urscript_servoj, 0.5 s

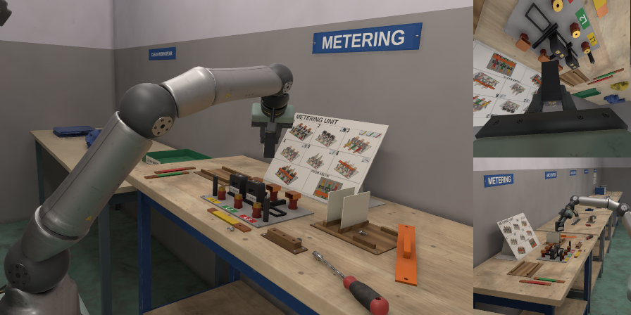R joints 47 33 65 68 -1 65 -46, 657 30 221, 40 52 -76, -79 61 0, 30. Torso joints 362. Base. Camera -48 -772 385, 58 79 -21, 81 -58 4
servoj([0.8139, 0.5759, 1.1356, 1.1929, -0.0256, 1.1414, -0.8060])
rq_move(186)
set_torso([0.362])
set_base([0.000, 0.000, 0.0000])

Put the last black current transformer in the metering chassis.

servoj([0.8143, 0.7498, 1.1718, 1.1766, -0.0575, 1.2451, -1.0986])
rq_move(209)
set_base([0.000, 0.000, -0.0001])
